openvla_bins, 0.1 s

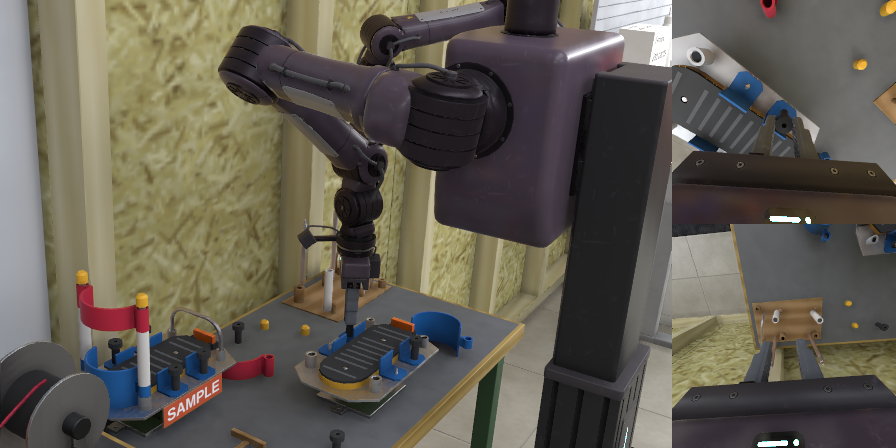R 68 -100 1696, -6 94 34, -54 26 -80, 31. L 26 161 1478, -6 94 34, -3 -35 94, 22. Base. Camera 760, 5 -94 -34

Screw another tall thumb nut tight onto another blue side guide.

128 128 128 128 128 128 73 128 128 128 128 128 128 74 128 128 128
